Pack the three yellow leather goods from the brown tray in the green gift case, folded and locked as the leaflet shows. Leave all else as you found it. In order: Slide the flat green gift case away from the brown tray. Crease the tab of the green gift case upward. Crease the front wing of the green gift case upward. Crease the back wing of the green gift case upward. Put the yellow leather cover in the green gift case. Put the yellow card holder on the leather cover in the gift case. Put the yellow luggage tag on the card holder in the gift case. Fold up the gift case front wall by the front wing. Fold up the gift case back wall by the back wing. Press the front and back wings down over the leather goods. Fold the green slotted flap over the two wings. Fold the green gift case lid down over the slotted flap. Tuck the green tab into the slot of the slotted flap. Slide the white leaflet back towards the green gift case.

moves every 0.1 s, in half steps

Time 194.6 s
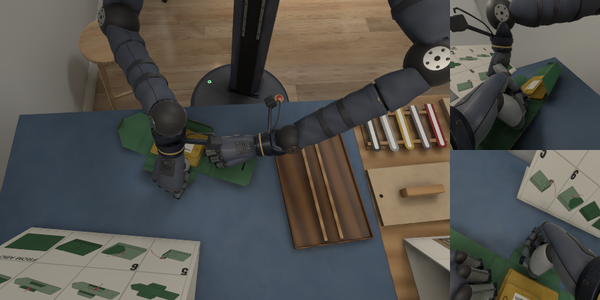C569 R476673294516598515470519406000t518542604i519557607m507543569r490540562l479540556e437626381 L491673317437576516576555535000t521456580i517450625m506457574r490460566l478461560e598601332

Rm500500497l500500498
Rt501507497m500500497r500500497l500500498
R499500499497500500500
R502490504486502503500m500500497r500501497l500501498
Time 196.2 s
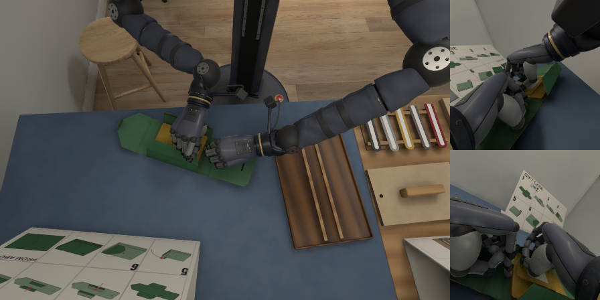C569 R481668308490581442468442425000t517543606i518557607m507545563r489542556l478542551e433642409 L491673317437576516576555535000t521456580i517449626m506457574r490460566l478461560e598601332

R501510501501500501500
R497500486515498495500 Li499499500
R492494473528498490500
R490492466534498490500
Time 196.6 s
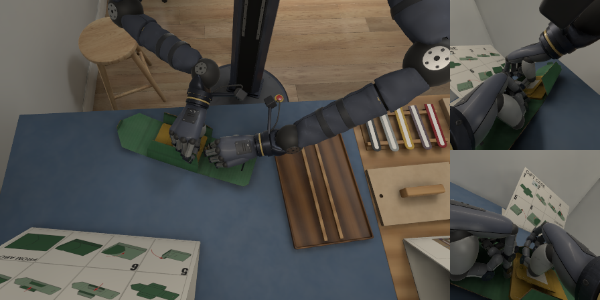C569 R480667307493586449467449420000t517544605i519557607m507545563r489542556l478542551e432641406 L491673317437576516576555535000t521456580i517449626m506457574r490460566l478461560e598601332

R490494469534496490500e491474454
R493500480522496493500
hold
R501504499 Li500499500
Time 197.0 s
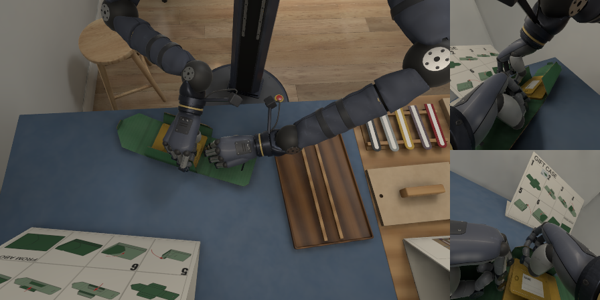C569 R479666303498593462467464413000t517544605i519557607m507545563r489542556l478542551e431637400 L491673317437576516576555535000t521456580i517449625m506457574r490460566l478461560e598601332

hold
Rt501505497i501494498 Li500500499
Rt500502499i500498499
Rt500499500i500501500
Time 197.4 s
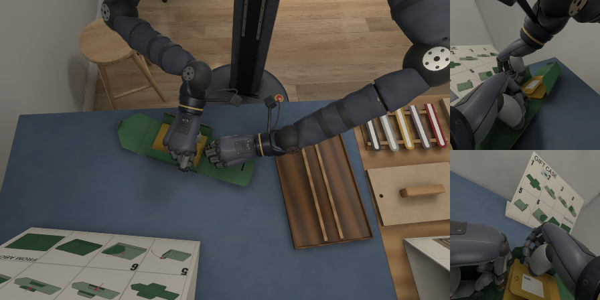C569 R479666303498593462467464413000t517544605i519557607m507545563r489542556l478542551e431637400 L491673317437576516576555535000t521456580i517449625m506457574r490460566l478461560e598601332

Rt500498500i500502500
Rt500496500i500503500
Rt500495500i499504500
Rt499485501i498512500m500499505r500500503l501498502
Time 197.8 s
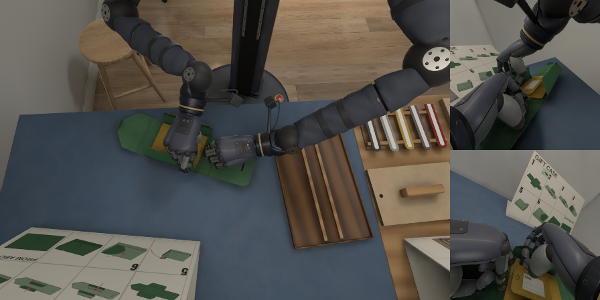C569 R479666303498593463467464413000t517540605i518560607m507545563r489542556l478542551e431637400 L491673317437576516576555535000t521456580i517449625m506457574r490460566l478461560e598601332

Rt499485501i498512500m500498507r500499504l500499503
Rt500488501m500498507r500498507l501498506
Rt500494500i500502500m500500506r500500504l500499504
Rt500497500i500499500m500500505r500500504
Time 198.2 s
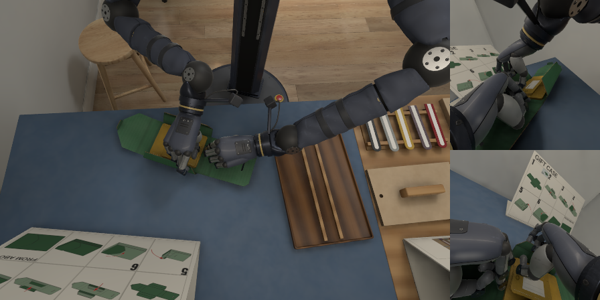C569 R479666303498593463467464413017t517525606i517572607m507543571r490541562l478539556e431637400 L491673317437576516576555535000t521456580i517449625m506457574r490460566l478461560e598601332

Rl500500502
R499498499r500500502
R500484500r500500502l501500502
R500470500
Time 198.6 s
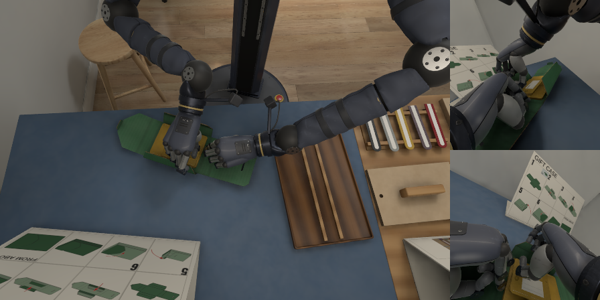C569 R479665303498593463467464413018t517524606i517571607m507543574r490541565l478539558e431637400 L491673317437576516576555535000t521456580i517449625m506457574r490460566l478461560e598601332

R500464500r500499501
R494466503501500499500l500500501
R470472524511498491500
R447480546522496482500
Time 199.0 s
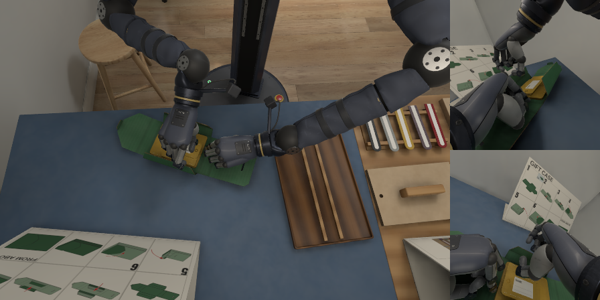C569 R478658304500593464466466412018t517524606i517571607m507543574r490540566l478539559e427635400 L491673317437576516576555535000t521456580i517449625m506457574r490460566l478461560e598601332

R435484557526494478500e424470542
R433486558526494478500e421462545
R435486560526494478500
R442486555523494478500
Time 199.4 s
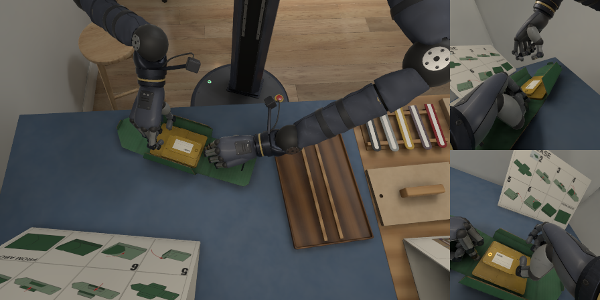C569 R463654319518597484467491406018t517524606i517571607m507543574r490540566l478539560e411628410 L491673317437576516576555535000t521456580i517450625m506457574r490460566l478461560e598601332

R463490534515496487500
R486496509507498495500
Li499499500
hold
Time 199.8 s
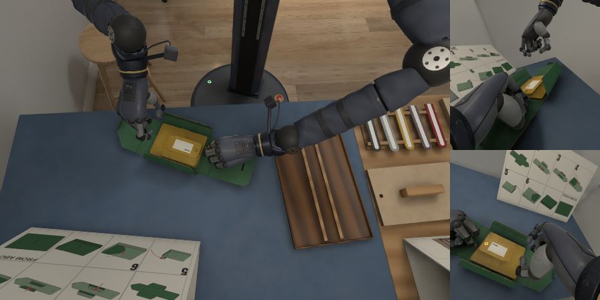C569 R459653324525597491468500405018t517524606i517571607m507543574r490540566l478539560e406625414 L491673317437576516576555535000t521456580i517450625m506457574r490460566l478461560e598601332

Rt500500501i500500501
Rt501496506i499507504m499501505r500500501
Rt501480514i499526508m498512524r500501515l501498505
Rt500461512i502545504m497546540r497525542l499507529
